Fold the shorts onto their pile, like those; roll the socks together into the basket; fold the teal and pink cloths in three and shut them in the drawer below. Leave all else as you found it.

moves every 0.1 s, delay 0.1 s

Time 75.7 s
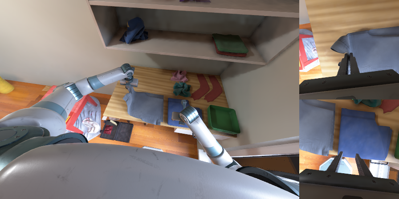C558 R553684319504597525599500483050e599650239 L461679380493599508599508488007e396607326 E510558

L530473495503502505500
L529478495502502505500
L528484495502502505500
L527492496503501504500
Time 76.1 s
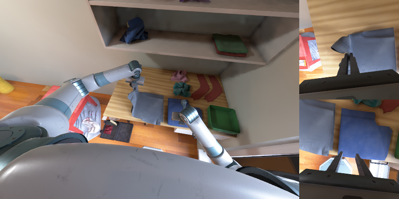C558 R553684319504597525599500483050e599650239 L472669378486598512598515485007e407605333 E510558

L526499495503500504500
L526506495503499504500
L525509496503499505500
L525513496504499504500
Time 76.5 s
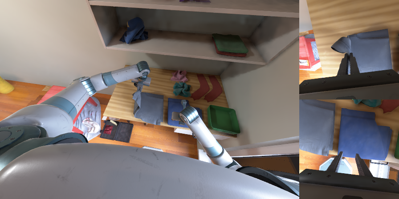C558 R553684319504597525599500483050e599650239 L480669377482597515597520486007e414606334 E510558

L524516496504500504500
L524518495504500504500
L523519495503500504500
L523519495503499504500
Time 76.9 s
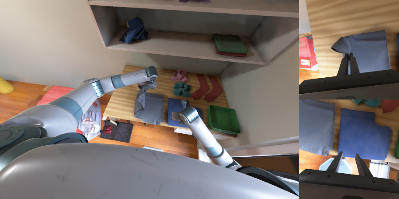C558 R553684319504597525599500483050e599650239 L489675376477596519596525487007e424610335 E510558

L522519496503499504500
L523520496503500504500e532506499
L524520496503500504500
L524521496503499504500
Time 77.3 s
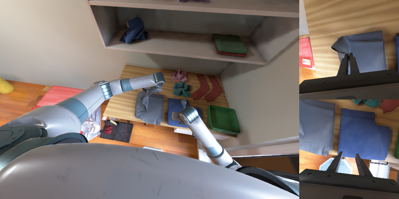C558 R553684319504597525599500483050e599650239 L497682375472594521595530489007e435613334 E510558

L524522496503499504500
L523522496503499504500
L522521496503500504500
L519519496503500504500
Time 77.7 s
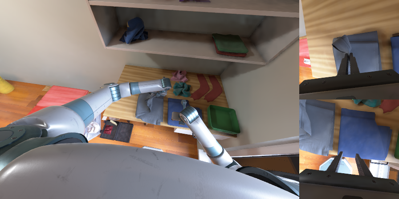C558 R553684319504597525599500483050e599650239 L505690374467591524593536491007e447616332 E510558

L516516497502499503500
L509510498
L504504499501500501500
hold
